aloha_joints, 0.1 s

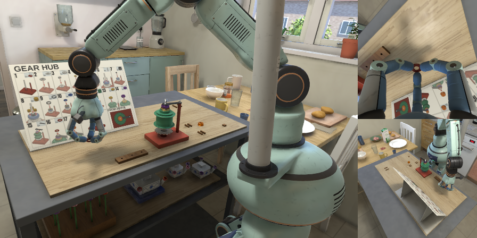R joints -46 39 90 -9 45 33, 371 403 79, 1 1 -100, 95 32 2, 16, tips 0 -17 132, 13 7 132, -14 8 132. Torso joints 264. Base. Camera -295 715 466, 62 -68 -39, -71 -70 8
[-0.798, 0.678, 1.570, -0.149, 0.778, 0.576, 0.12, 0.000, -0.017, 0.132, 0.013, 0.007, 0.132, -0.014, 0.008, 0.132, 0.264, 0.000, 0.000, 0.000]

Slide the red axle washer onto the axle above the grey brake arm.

[-0.752, 0.547, 1.727, -0.153, 0.753, 0.527, 0.01, 0.000, -0.013, 0.130, 0.006, 0.004, 0.127, -0.008, 0.004, 0.128, 0.264, 0.000, 0.000, 0.000]
